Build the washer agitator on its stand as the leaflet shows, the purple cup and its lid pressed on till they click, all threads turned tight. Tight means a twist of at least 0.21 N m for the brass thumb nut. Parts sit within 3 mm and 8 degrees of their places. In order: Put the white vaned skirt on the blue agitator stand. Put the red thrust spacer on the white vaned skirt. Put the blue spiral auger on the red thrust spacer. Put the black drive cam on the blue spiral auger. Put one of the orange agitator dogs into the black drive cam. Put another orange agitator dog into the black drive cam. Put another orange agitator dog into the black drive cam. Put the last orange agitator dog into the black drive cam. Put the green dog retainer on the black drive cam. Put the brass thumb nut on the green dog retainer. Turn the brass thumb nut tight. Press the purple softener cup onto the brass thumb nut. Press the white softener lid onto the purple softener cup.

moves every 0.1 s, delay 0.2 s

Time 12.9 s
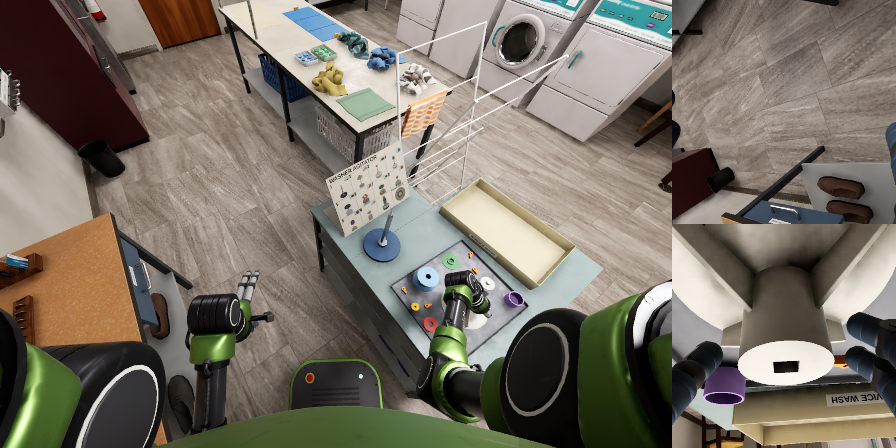C557 R628743318538588527442500581078t500452646i512547647m488547647e558658250 L442682300499577564501564423126t500575645i512426647m488426647e447645194

hold
Rt500504500i500495500m500495500
Rt500504500i500495500m500495500
Rt500504500i500495500m500495500
Rt500505500i500495500m500495500
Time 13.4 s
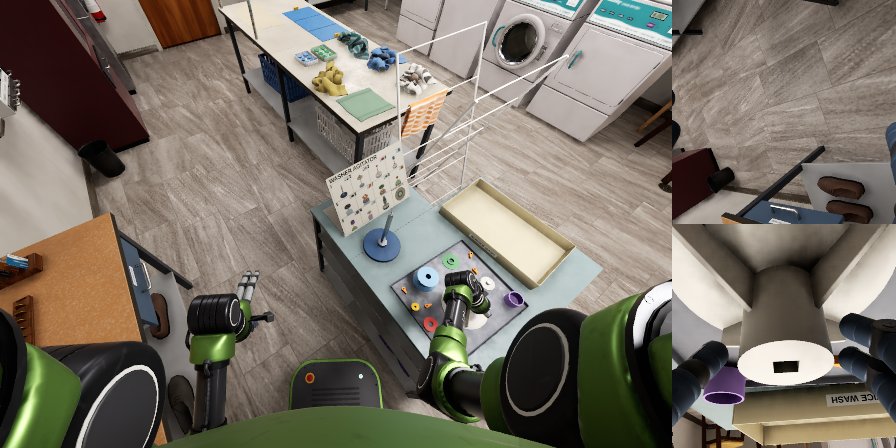C557 R628743318538588527442500581069t500456646i512542647m488542647e558658250 L442682300499577564501564423126t500575645i512426647m488426647e447645194

Rt500505500i500495500m500495500
Rt500505500i500495500m500495500
Rt500505500i500495500m500495500
Rt500505500i500495500m500495500
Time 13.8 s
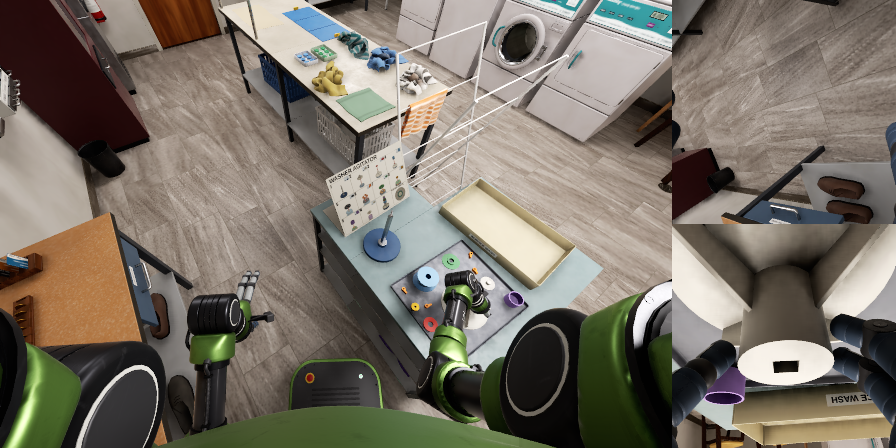C557 R628743318538588527442500581057t500461646i512536647m488536647e558658250 L442682300499577564501564423126t500575645i512426647m488426647e447645194

Rt500505500i500500499m500499500
Rt500506499i500495499m500496499
Rt500516496i500487497m500488497
Rt500525492i500479495m500480495
Rt500526491i500478494m500478494
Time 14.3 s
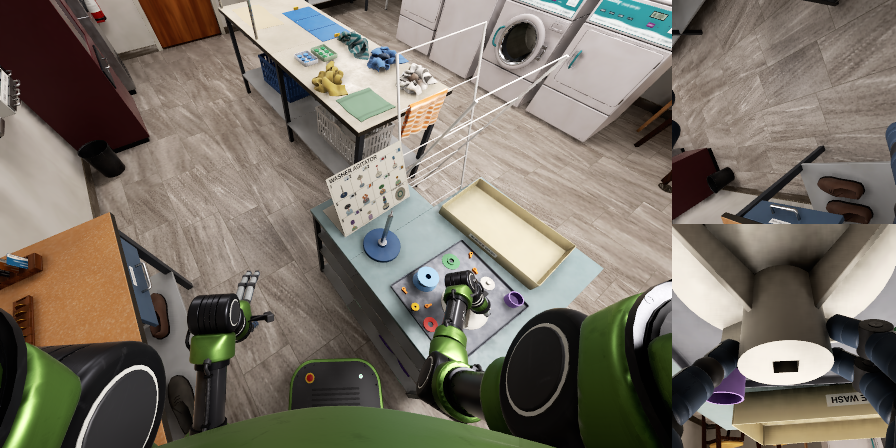C557 R628743318538588527442500581050t500466646i512533647m488533647e557658250 L442682300499577564501564423126t500575645i512426647m488426647e447645194

Rt500526491i500477494m500478494
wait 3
R499499500
R499499501
hold
hold
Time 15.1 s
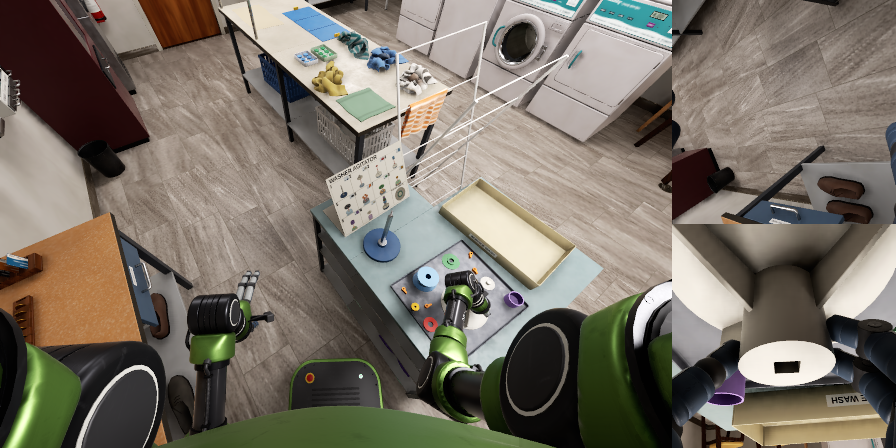C557 R628743318538588528442500581048t500468645i512533646m488532646e557658250 L442682300499577564501564423126t500575645i512426647m488426647e447645194

R499498500
hold
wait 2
R499488500500499500500
R498476502500497500500
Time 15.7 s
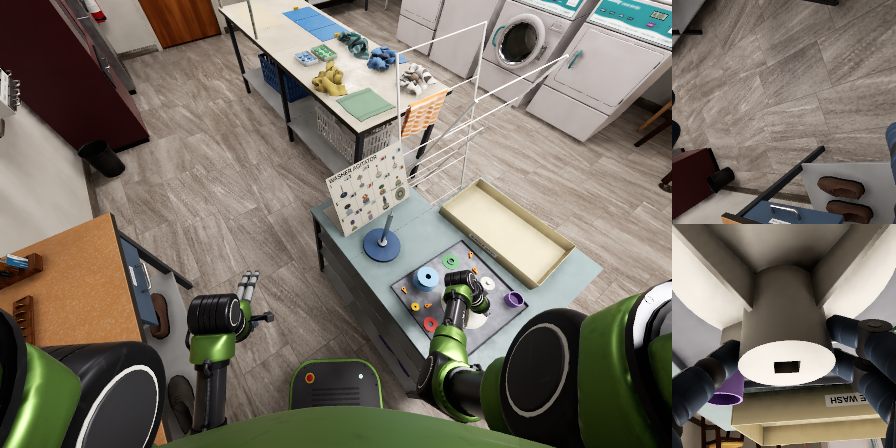C557 R628743319538588528442500581048t500468645i512533646m488532646e557658250 L442682300499577564501564423126t500575645i512426647m488426647e447645194

R497457504500493500500
R493441506500488500500
R485427511500482500500
R477418517500477500500
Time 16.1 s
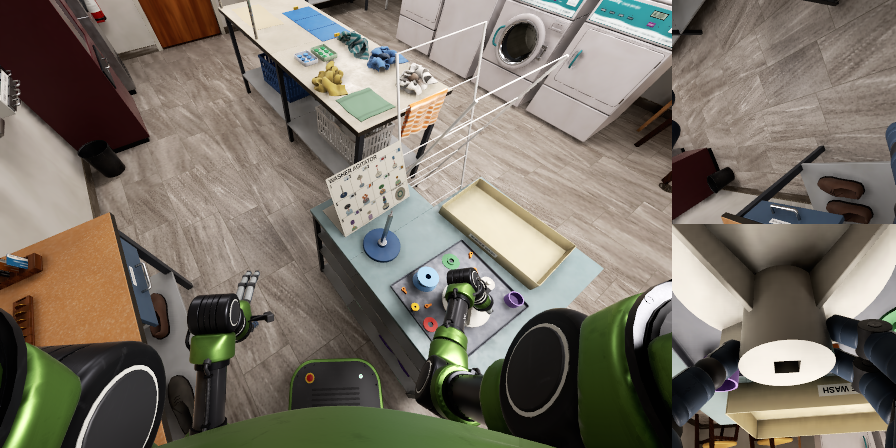C557 R628736320536589529438500579048t500468645i512533646m488532646e556658247 L442682300499577564501564423126t500575645i512426647m488426647e447645194

R468416525500473499500
R461418532501470499500
R455424539501467499500
R450430544501466500500
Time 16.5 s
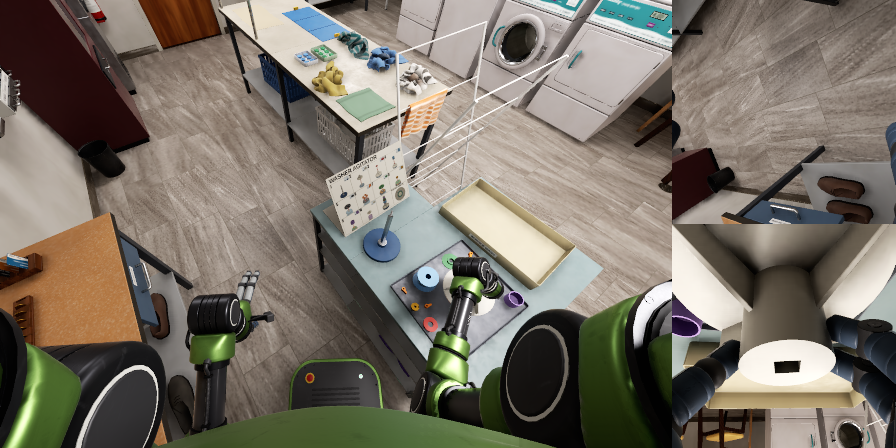C557 R619709327527589538419500558048t500468645i512533646m488532646e552658239 L442682300499577564501564423126t500575645i512426647m488426647e447645194

R446436548500464500500
R443441551500464500500
R440447554501463500500
R438452556501463501500
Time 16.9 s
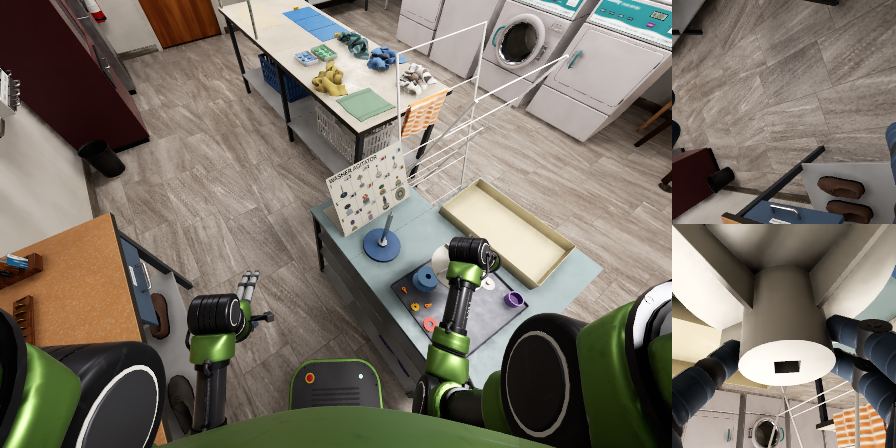C557 R602688342511589545403500524048t500468645i512533646m488532646e553658241 L442682300499577564501564423126t500575645i512426647m488426647e447645194

R435458558501464501500
R434462559501465501500
R432468560501467500500
R432474561501469500500
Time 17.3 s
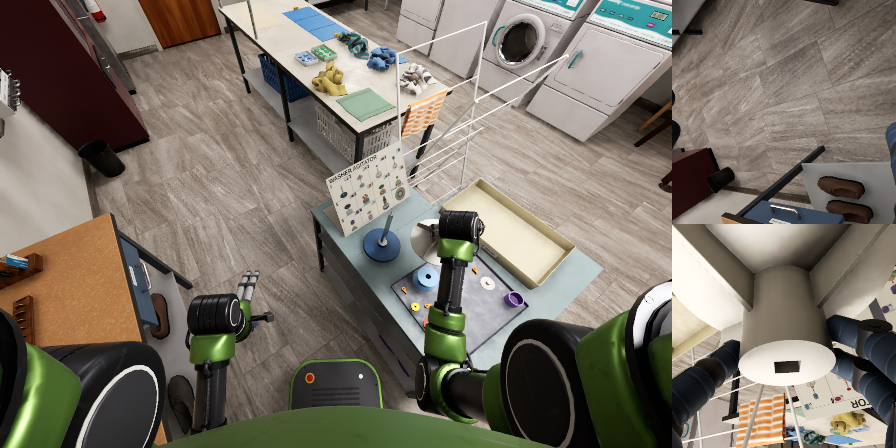C557 R585676357495589546401500490048t500468645i512533646m488532646e556658249 L442682300499577564501564423126t500575645i512426647m488426647e447645194

R433483560501473500500
R437493556501477501500
R450505543500483501500
R465513529500488501500
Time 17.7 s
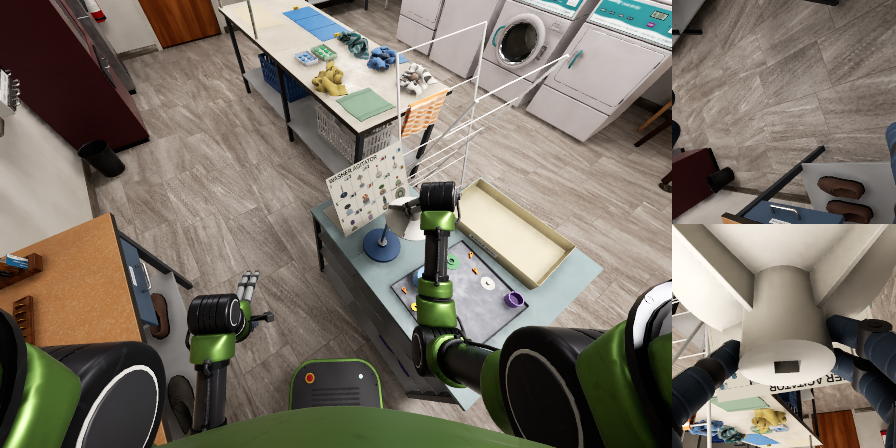C557 R564669376481589542409500458048t500468645i512533646m488532646e556656265 L442682300499577564501564423126t500575645i512426647m488426647e447645194

R481513515
hold
hold
hold
